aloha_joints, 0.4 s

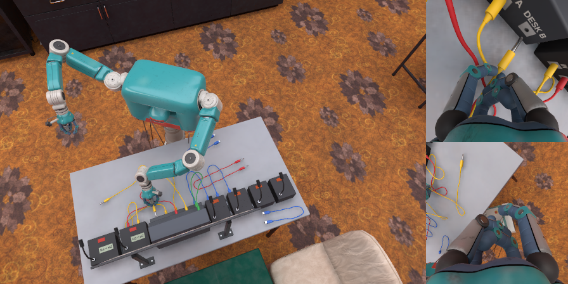R joints 67 118 -58 130 -69 60 5, 359 -409 291, 38 18 -91, -82 -39 -42, 0, tips 0 18 96, 12 0 123, 0 -16 67, -12 0 123. L joints 78 17 -89 73 -128 82 112, 551 80 33, 44 29 -85, 72 44 53, 0, tips 0 -18 95, 7 0 121, 0 16 67, -7 0 121. Torso joints 502. Base. Camera 907 506 1659, -45 -11 -88, -27 96 1
[1.363, 0.298, -1.549, 1.274, -2.237, 1.429, 1.949, 0.00, 0.000, -0.018, 0.095, 0.007, 0.000, 0.121, 0.000, 0.016, 0.067, -0.007, 0.000, 0.121, 1.165, 2.066, -1.019, 2.264, -1.199, 1.050, 0.092, 0.00, 0.000, 0.018, 0.096, 0.012, 0.000, 0.123, 0.000, -0.016, 0.067, -0.012, 0.000, 0.123, 0.502, 0.000, 0.000, 0.000]

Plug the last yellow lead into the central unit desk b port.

[1.362, 0.306, -1.547, 1.251, -2.235, 1.410, 1.923, 0.00, 0.000, -0.024, 0.084, -0.003, 0.000, 0.115, 0.000, 0.016, 0.075, 0.003, 0.000, 0.115, 1.165, 2.066, -1.019, 2.264, -1.199, 1.050, 0.093, 0.00, 0.000, 0.023, 0.085, 0.012, 0.000, 0.123, 0.000, -0.016, 0.075, -0.011, 0.000, 0.123, 0.502, 0.000, 0.000, 0.000]
